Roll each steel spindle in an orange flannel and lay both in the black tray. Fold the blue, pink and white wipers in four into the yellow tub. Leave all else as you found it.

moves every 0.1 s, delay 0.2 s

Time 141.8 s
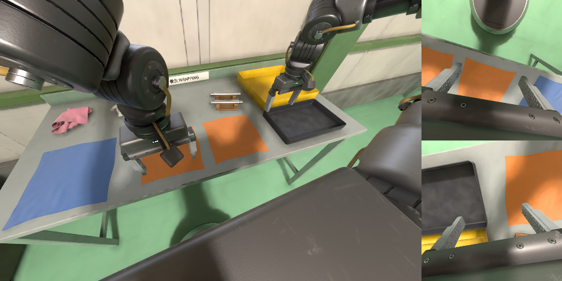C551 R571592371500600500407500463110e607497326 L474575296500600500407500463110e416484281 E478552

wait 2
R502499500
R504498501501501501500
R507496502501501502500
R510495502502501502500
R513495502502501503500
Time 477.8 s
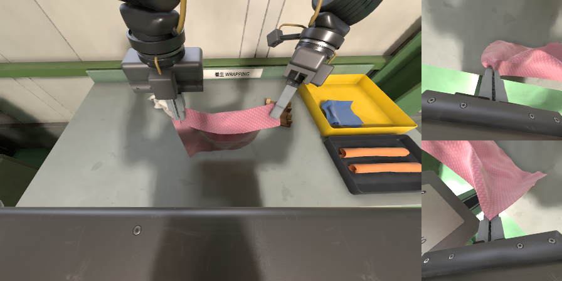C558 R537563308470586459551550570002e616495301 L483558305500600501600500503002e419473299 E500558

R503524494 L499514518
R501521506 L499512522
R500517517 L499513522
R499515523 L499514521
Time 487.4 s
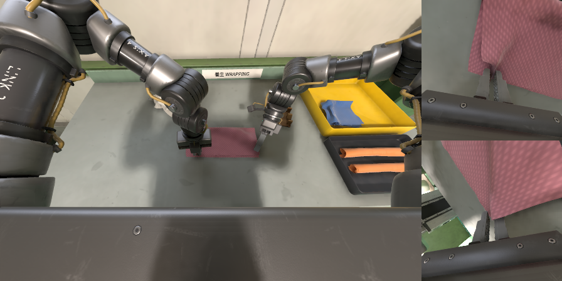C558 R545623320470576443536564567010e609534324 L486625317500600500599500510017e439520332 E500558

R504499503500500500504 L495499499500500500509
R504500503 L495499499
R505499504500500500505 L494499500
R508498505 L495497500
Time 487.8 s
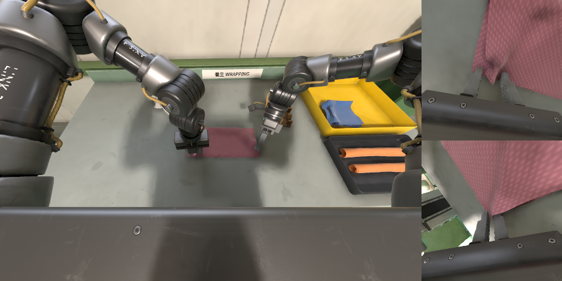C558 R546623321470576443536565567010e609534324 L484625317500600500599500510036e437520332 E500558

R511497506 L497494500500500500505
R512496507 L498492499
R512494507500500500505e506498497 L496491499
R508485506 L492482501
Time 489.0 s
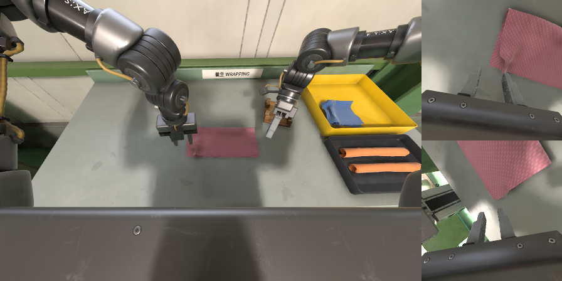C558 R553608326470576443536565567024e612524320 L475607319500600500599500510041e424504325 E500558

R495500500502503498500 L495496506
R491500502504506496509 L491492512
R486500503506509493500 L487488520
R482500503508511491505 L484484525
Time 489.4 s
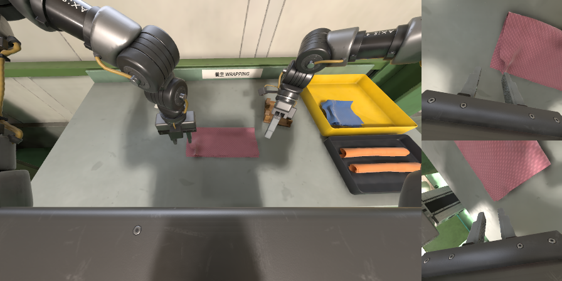C558 R552608326470578445539563567032e612524320 L474606321500600500599500510041e423504325 E500558

R480500504509512490500 L481482527
R481500504509512491506 L481483527e482490490
R482501504509513491500 L481483527
R482501504509513491505 L482483528
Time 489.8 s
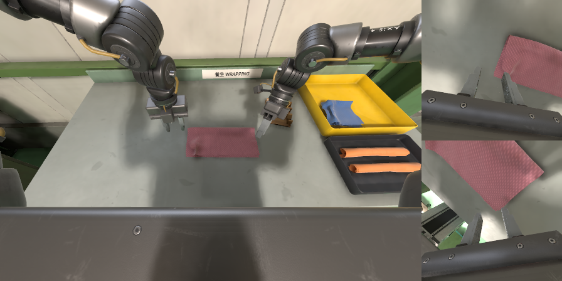C558 R545608328473587459557549566043e612523320 L468600331500600500599500510041e414502322 E500558

R482500504508512490500 L482483527
R482499504508512490506 L482483528
R482500504509513490500 L482484529
R482500504509513491505 L483486530
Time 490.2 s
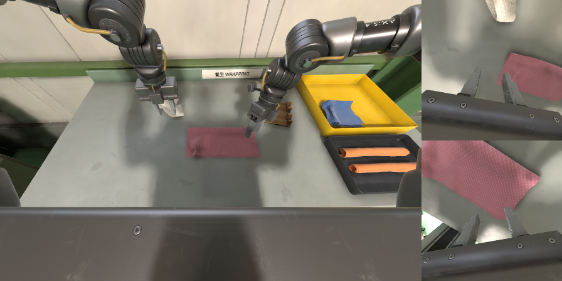C558 R537608329480595474574532559054e606521322 L460593342500600500599500510041e408498318 E500558

R483500504509512491500 L485489532
R483500503508512490505 L487493533500500500497
R482500503508513490500 L488494535e511499504
R481502503507514492500 L487495535
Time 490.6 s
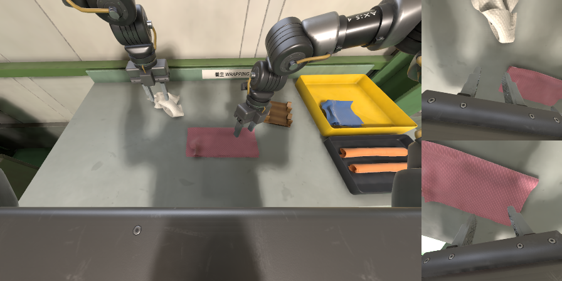C558 R530608331490599490587514547065e595517326 L453587356500600500599500510041e407497317 E500558

R481507502505515494500 L488494534
R480512501503516497500 L488494534
R479515501501517499500e473509506 L489494535
R479517501500518500500 L488495535
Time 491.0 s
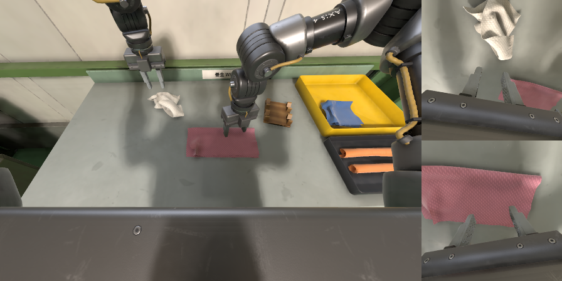C558 R522611332500600499596500529065e579515329 L448585370500600499599500510038e412498320 E500558

R480520500500516500500 L489496532
R483522500500513500500 L490495528e521513511
R490522500500508500500 L492497522e519515511
R497519500500504500500 L495498516e515512508
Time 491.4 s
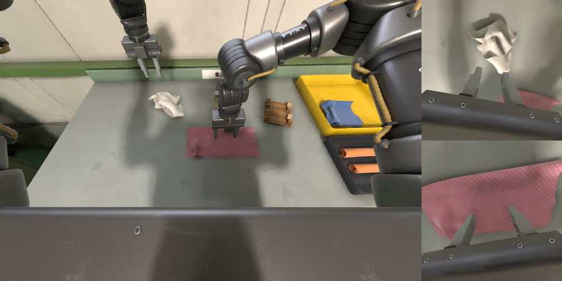C558 R513618332500600500600500505065e569520332 L443583384500600500600500510038e421501323 E500558

R500511499 L498499508e509507504
hold
hold
hold
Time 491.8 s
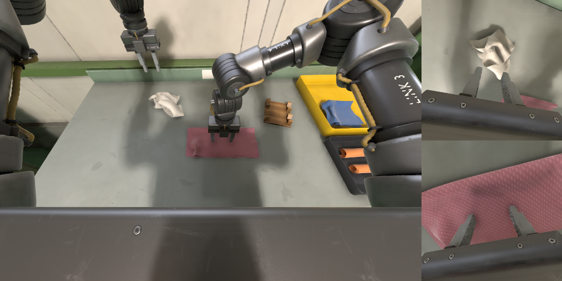C558 R512625332500600499600500499065e565526333 L441582389500600500599500510038e427506326 E500558

R500501500 L500500501
R500503500 L500500501
R500505499501499500500
R500505499
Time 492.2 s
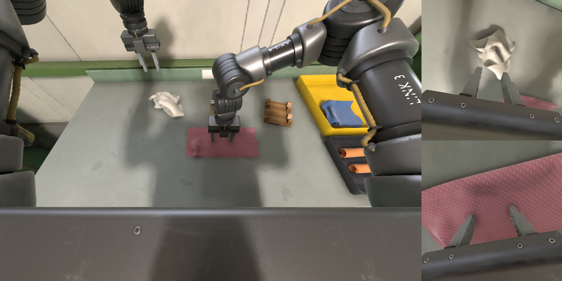C558 R512625332500600500600500499065e565526333 L441582390500600500599500510038e428506327 E500558

R500504499
R500502500
R500503500
hold
R500502500
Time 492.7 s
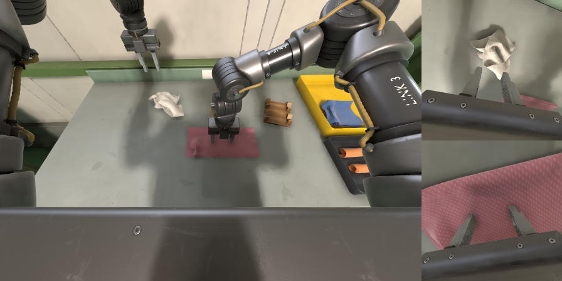C558 R512626332500600501600500500065e565528334 L441582390500600500599500510038e428506327 E500558

hold
R500502500500500500494
hold
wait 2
R501502500500500500494
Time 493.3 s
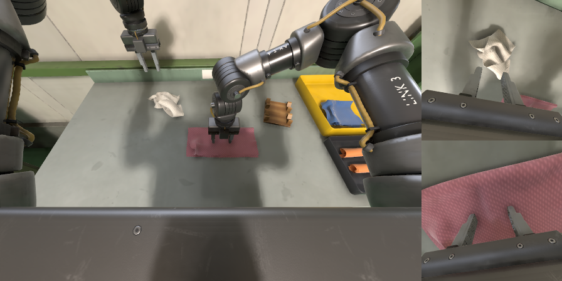C558 R511626332500600501600500500059e565528334 L441582390500600500599500510038e428506327 E500558

hold
R501502500500500500494
hold
R500503500500500500494
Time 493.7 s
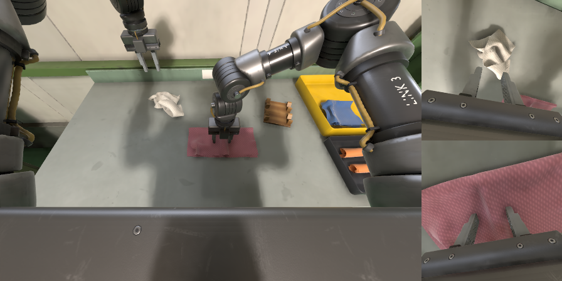C558 R512626332500600501600500500053e565528334 L441582390500600500599500510038e428506327 E500558

R500502499
R500502499499500500493
hold
hold
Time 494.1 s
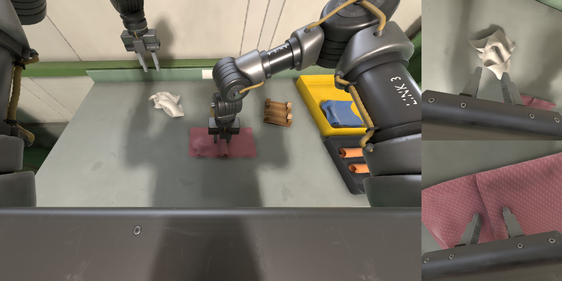C558 R512626332500600501600500500041e565528334 L441582390500600500599500510038e428506327 E500558

hold
R500502500500500500494
hold
R501502500500500500494
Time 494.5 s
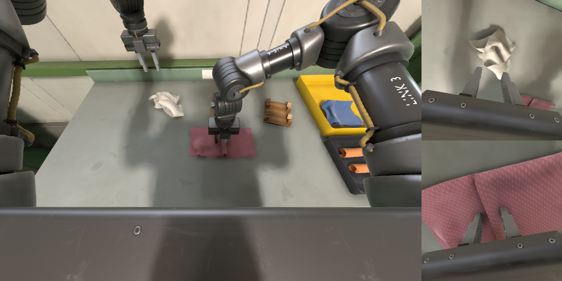C558 R511626332500600500600500500034e565528334 L441582390500600500599500510038e428506327 E500558

hold
R500503500500500500494
R500502500
R500502500500500500493
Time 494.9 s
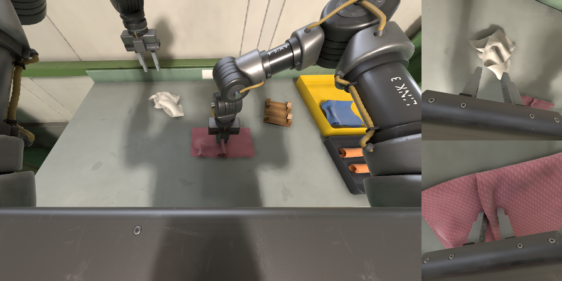C558 R512626332500600500600500500023e565528334 L441582390500600500599500510038e428506327 E500558

hold
R501502499500501500497
hold
R501502500500500500497
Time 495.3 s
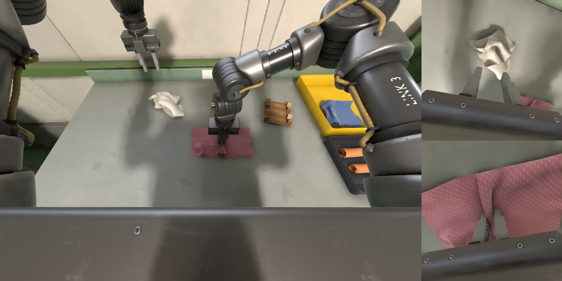C558 R511626332500600500600500500011e565528334 L441582390500600500599500510038e428506327 E500558

hold
hold
hold
R500503499
hold
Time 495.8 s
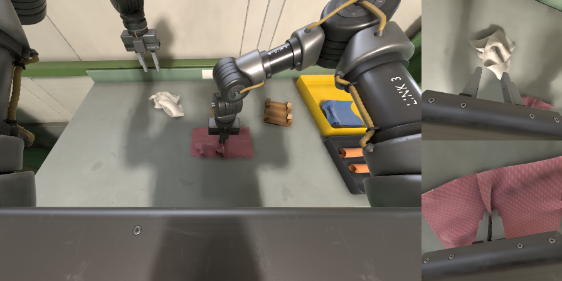C558 R512626332500600501600500500003e566528334 L441582390500600500599500510038e428506327 E500558

hold
R501502500
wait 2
R501499499
R500495499
R500490500
R500486500
R500485500
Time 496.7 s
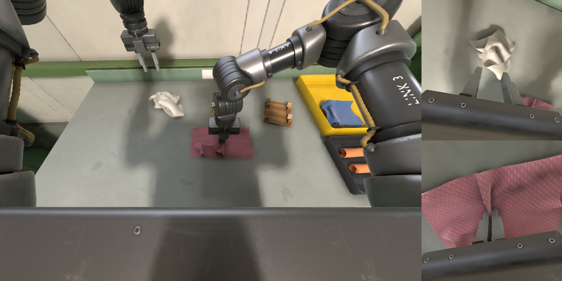C558 R512625331500600501600500500003e566527334 L441582390500600500599500510038e428506326 E500558

R500485500
R500485500499500500500
R500485500
R500486500
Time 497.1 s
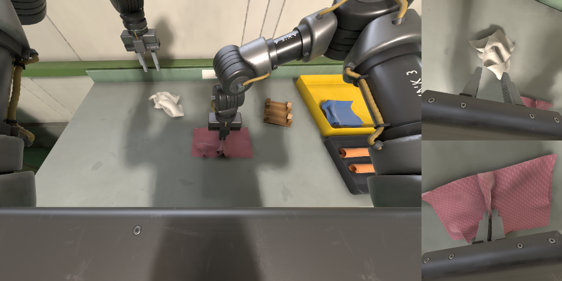C558 R512619332500600500600500500003e566523333 L441582390500600500599500510038e428506327 E500558

R500487500
R500490499
R500493500
hold
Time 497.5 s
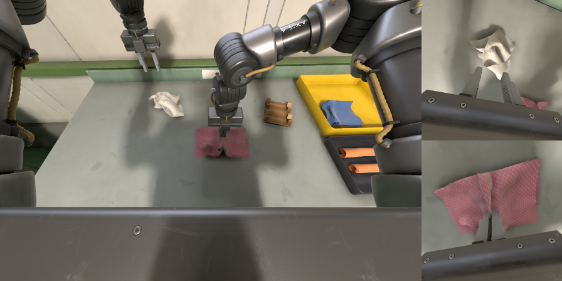C558 R512613332500600500600500500003e568519331 L441582390500600500599500510038e428506327 E500558

hold
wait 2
R500499500
R500496500e498494499 L500501500e498498501
R500492500e498490499 Le496496502
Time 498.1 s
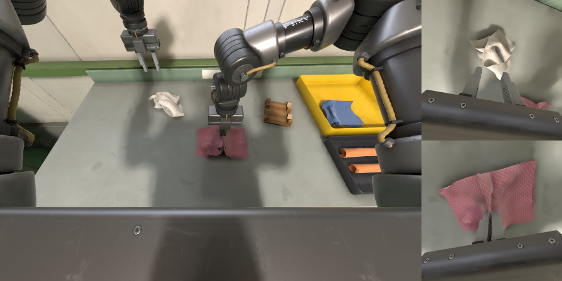C558 R512612332500600500600500500003e568518331 L441582390500600500599500510038e428506327 E500558

R500489499e499488500 Le495494502
R500486499e499487500 Le494493503
R500483500e499484500 Le494492503
R500481500e499481500 Le493491504
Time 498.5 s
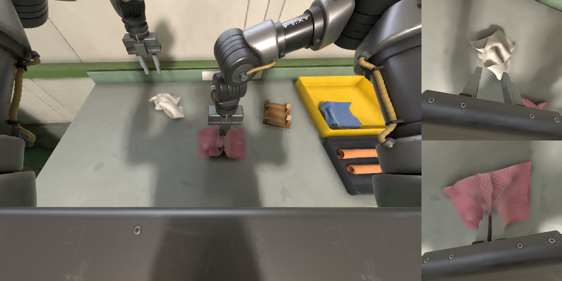C558 R512612332500600500600500500003e568517331 L441585390500600500599500510038e427508327 E500558

R500481499e499481500 Le494491504
R500480499e499480500 Le494490504
R500480500e499481500 Le495491504
R500480500e499481500 Le495491503
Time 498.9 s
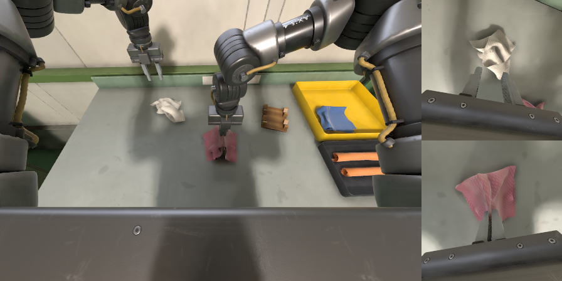C558 R512612332500600500600500500003e568517331 L441593390500600500600500510038e424512329 E500558

R500483500e499483500 Le496493503
R500485500e499485500 L500499499e497494502
R500488500e500488500 Le498494502
R500491500
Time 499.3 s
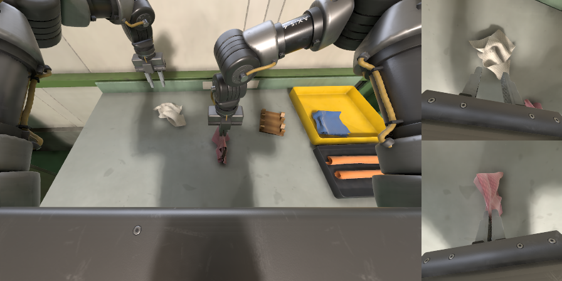C558 R512612332500600500600500500003e568517331 L441601390500600500599500510038e423517330 E500558

hold
R500498500
hold
hold
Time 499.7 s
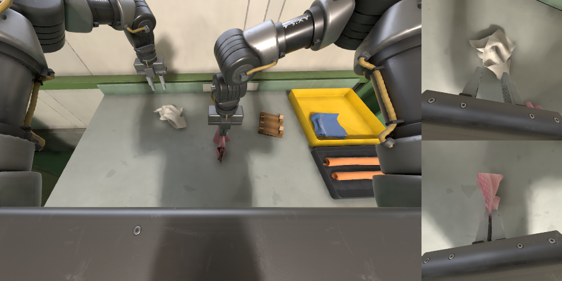C558 R512612332500600500600500500003e568517331 L441604390500600500599500510038e422518331 E500558

L500499500
hold
hold
hold
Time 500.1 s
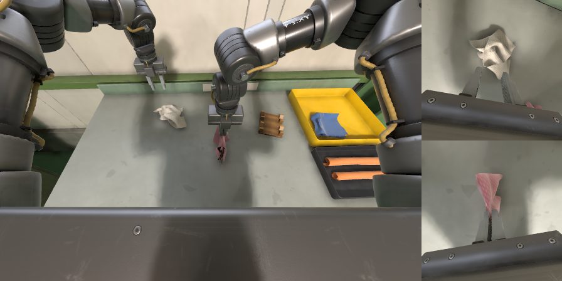C558 R512611332500600500600500500003e568517331 L441604390500600500599500510038e422518331 E500558

hold
L501500499
L501500498 B502500501
R499500500 L501499496500501500500 B504500503
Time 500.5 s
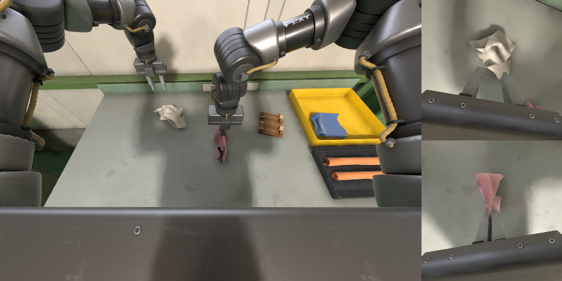C558 R512611332500600500600500500003e568517331 L441604390500600500599500510038e422518331 E500558

R498500500 L501500495 B506500504
L502501494 B507500505
R498500500 L504500492 B509500506
R498500500500499500500 L505499491500501500500 B510500507
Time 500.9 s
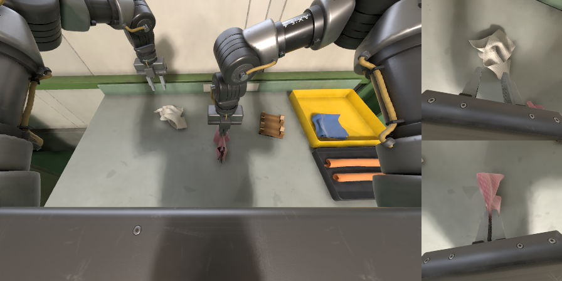C558 R511612332500600500600500500003e567517331 L442604388500600500600500509038e421517330 E500558

R498500500 L506500490 B511500508
R498500501 L507500490500501500500 B513500509
L508500489500501500500 B514500510
R499500500 L509500488500502500500 B515500510
